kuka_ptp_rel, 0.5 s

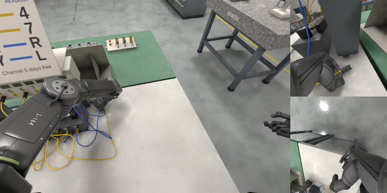R joints 31 106 -68 98 157 -55 66, 359 -440 235, 36 92 -16, 1 -17 -98, 23, tips 14 15 90, 14 64 92, 6 37 63, -8 34 55, -18 33 50. L joints 73 12 -129 46 -101 73 3, 586 261 5, 40 13 -91, 56 -82 13, 0, tips 15 -29 90, 16 -43 90, 5 -36 60, -8 -34 53, -17 -33 48. Torso joints 861. Base. Head 0 53. Camera 129 -2 673, 60 0 -80, 0 -100 0

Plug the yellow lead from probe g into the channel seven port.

R: PTP_REL {A1 -0.02, A2 -0.07, A3 0.03, A4 -0.09, A5 -0.02, A6 -0.04, A7 0.01}
R: GRIP(23.5)
L: PTP_REL {A1 2.05, A2 1.30, A3 0.08, A4 3.51, A5 -0.09, A6 1.13, A7 1.07}
L: SET_thumb({thumb_x -0.7, thumb_y 4.1, thumb_z 2.9})
L: SET_index({index_x -0.8, index_y -3.6, index_z 3.2})
L: SET_middle({middle_x 0.1, middle_y -0.1, middle_z -4.7})
L: SET_ring({ring_x 0.1, ring_y 0.1, ring_z -2.4})
L: SET_little({little_x -0.4, little_y -0.1, little_z -2.2})
